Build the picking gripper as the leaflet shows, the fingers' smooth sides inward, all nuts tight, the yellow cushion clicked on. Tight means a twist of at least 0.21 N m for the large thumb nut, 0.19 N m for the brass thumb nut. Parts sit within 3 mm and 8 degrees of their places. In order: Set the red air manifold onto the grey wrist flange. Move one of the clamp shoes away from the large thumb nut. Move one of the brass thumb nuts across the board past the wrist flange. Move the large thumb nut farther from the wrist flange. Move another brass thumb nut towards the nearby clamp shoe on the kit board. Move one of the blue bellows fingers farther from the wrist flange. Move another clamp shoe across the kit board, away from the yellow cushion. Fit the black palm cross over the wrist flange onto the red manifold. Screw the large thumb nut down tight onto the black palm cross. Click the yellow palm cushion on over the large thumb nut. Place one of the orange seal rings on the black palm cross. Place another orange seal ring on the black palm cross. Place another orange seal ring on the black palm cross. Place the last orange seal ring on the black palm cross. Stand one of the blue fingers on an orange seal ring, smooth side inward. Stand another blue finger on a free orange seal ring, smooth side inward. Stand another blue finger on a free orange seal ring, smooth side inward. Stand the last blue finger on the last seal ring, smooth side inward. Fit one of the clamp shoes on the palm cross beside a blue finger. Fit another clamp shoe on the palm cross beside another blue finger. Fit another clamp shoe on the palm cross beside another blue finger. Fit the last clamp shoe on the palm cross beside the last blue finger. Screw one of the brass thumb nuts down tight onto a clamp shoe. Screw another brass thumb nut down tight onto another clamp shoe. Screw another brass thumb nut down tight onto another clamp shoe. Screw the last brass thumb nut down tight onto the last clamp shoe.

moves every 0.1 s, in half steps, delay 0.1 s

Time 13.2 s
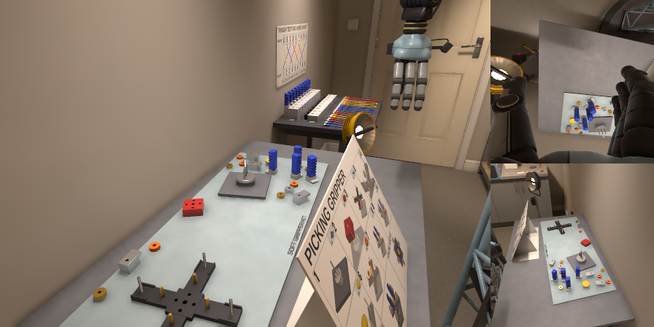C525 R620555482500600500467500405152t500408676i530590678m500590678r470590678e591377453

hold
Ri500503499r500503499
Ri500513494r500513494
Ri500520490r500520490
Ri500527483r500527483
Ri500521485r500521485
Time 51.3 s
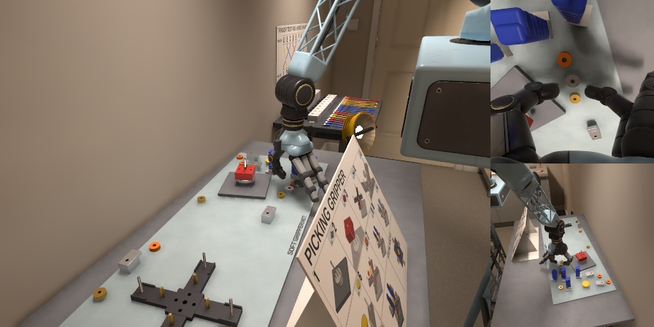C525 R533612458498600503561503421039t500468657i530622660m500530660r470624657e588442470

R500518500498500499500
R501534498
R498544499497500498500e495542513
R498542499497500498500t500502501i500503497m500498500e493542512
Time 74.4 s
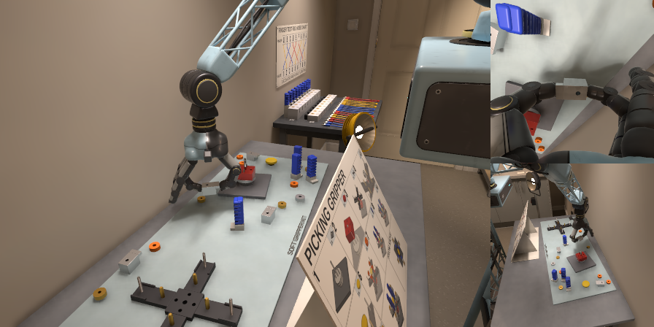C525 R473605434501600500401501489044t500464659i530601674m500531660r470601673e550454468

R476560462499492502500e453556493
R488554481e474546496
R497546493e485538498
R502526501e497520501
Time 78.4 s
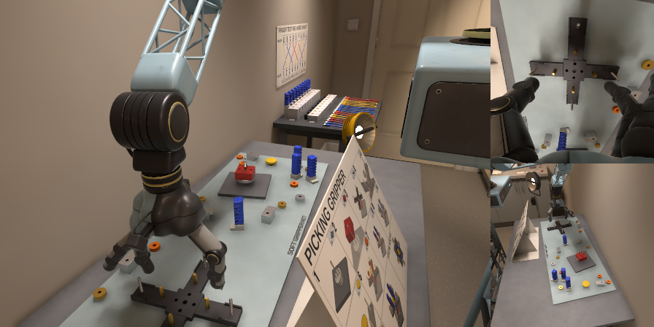C525 R468599355502600501405502530115t500430676i530624657m500568678r470625657e500458439

R500500500
hold
R501504503
R498520503499500502500
R498536503
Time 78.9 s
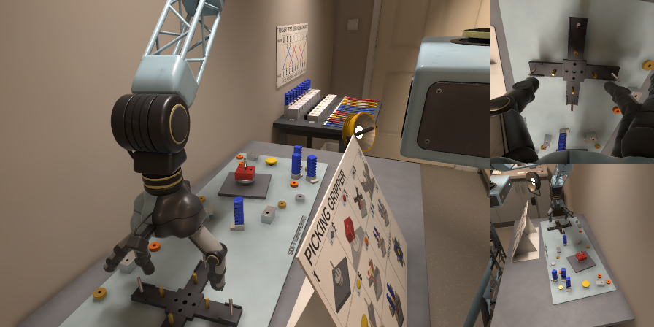C525 R468599355502600501405501530115t500430676i530624657m500568678r470625657e500458439

R497546505499500502500e498542508
R499546506499500502500
R501546505
R499540502499500502500t500504500m500499500
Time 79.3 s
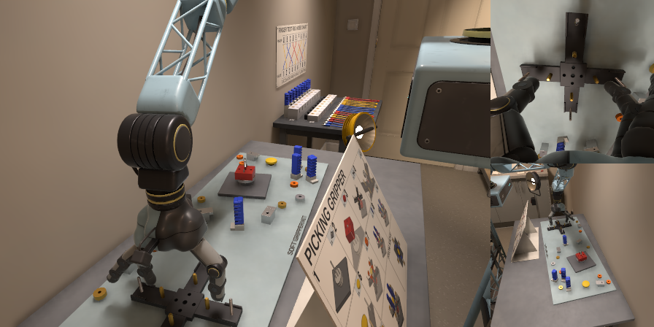C525 R468607356501600500405501530115t500430676i530624657m500568678r470625657e500466440

R500526500t500507500m500496500
R500510500
Rt500503500m500496500
Rm500496500
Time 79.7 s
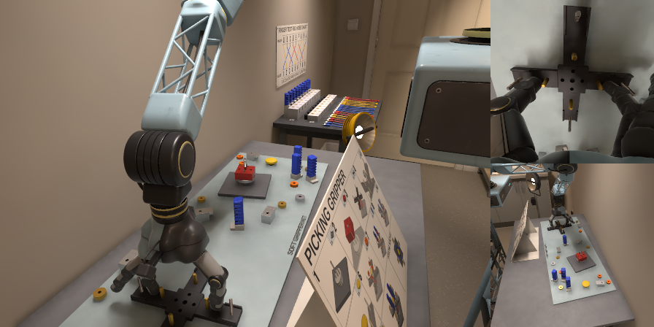C525 R468613357500600499405501530107t500435676i530624657m500565678r470625657e499470440

Rt500501500m500496500
Rt500502500m500496500
Rt500503500m500496500
Rt500504500m500501500
Rt500501500m500498500
Rt500505500i500498502m500490500r500498502
Rt500510501i500495504m500481500r500494505
R500496500t500512500i500492506m500480499r500491508
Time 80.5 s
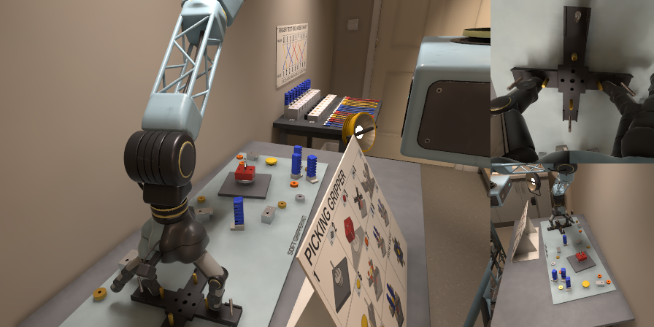C525 R468613357500600499405500530100t500437676i530624657m500561678r470624658e499470440

R501478498t500513500i500492506m500480499r500492507
R502458501i500492506r500492506
R505440515i500492505r500492505e524450514
R511432532t500513500i500492505e542442527
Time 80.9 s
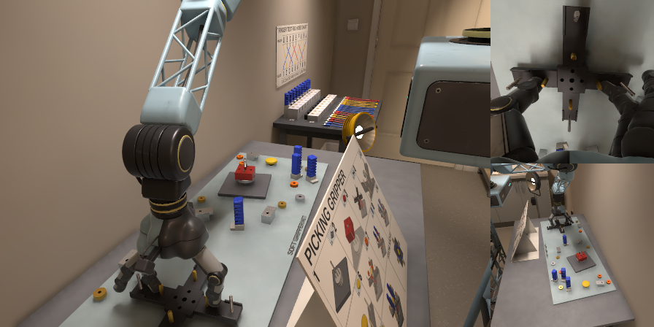C525 R468609356500600499405500530098t500438676i530615664m500559678r470614666e499466440

R520428556i500493505r500499500
R528428577500498500500
R535428598500496500500i500494504e600414550
R541434611i500492504e614418551
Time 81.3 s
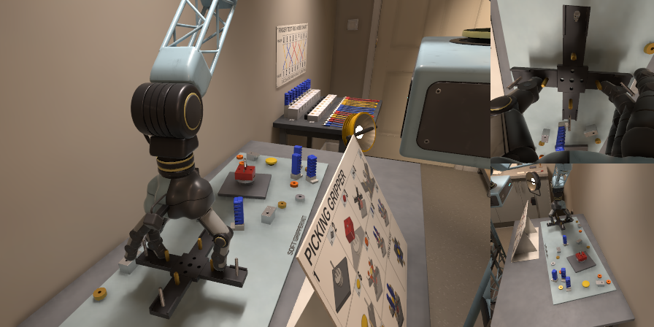C525 R471595367500600499405500530098t500438676i530606670m500559678r470602674e511452446

R544442617500498500500i500492504e620426546
R544452617i500493504e617432535
R543460616501498498500e614444531
R543468616501498498500e609452523
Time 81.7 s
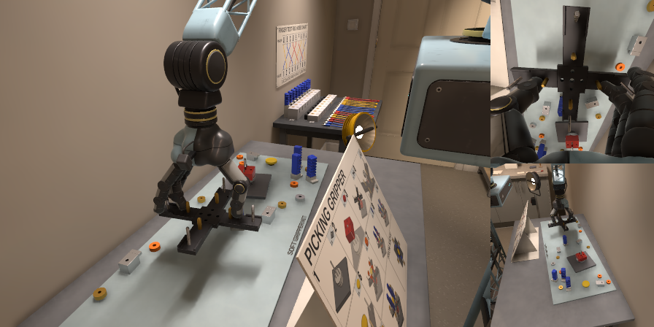C525 R480583390499600499404499528098t500438676i530598675m500559678r470602674e535436456

R544474617501496498500e605458519
R544480617e602468517
R543486616500498500500e597478513
R543492616500498500500e593484511
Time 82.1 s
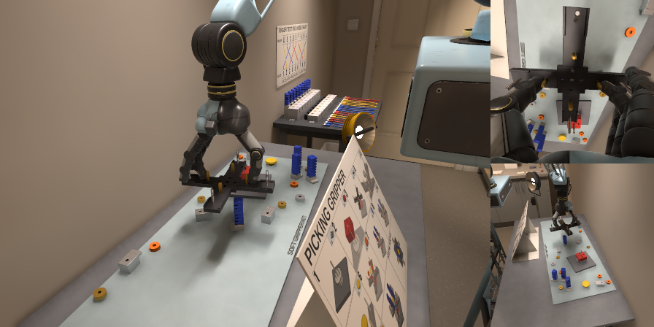C525 R489578413500600499403500525098t500438676i530595676m500559678r470602674e557428461

R543494616e587492510
R543498616503498499500e584498511
R544502617e574508509
R544506617500498500500e572512508
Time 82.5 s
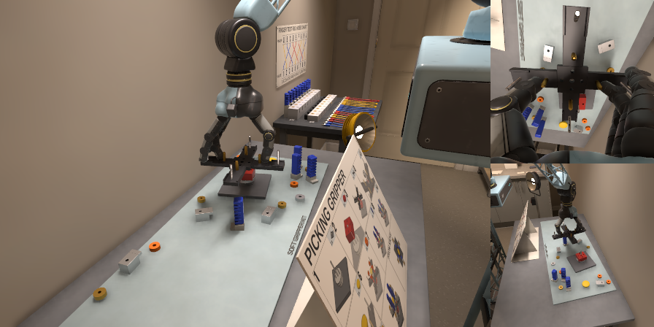C525 R498577437500600499403500524098t500438676i530595676m500559678r470602674e576426463

R543508616500498500500e567516509
R542512613502496501500e558524509
R538514604e553524508
R535516590e540526507
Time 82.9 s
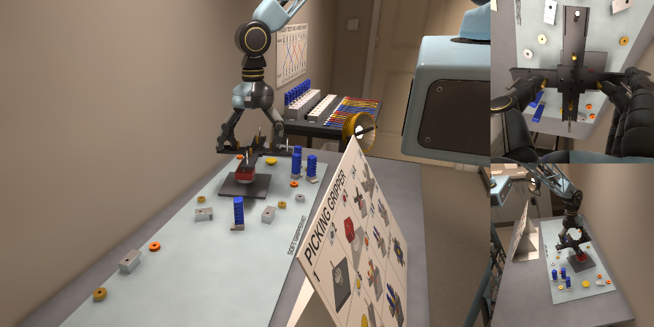C525 R507579461500600499402500522098t500438676i530595676m500559678r470602674e590430465

R526518566e524524507
R516520544501500498500e512520507
R507512520
R501504505
